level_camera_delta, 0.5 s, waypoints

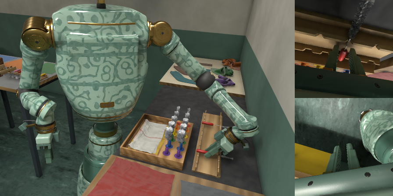R -352 600 671, 2 99 -13, -18 13 97, 15. L 294 617 763, -56 81 18, -32 0 -95, 24. Base. Camera 646, 2 43 90, 100 -5 0

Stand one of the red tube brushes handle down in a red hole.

L500500500500500500487 B500500500
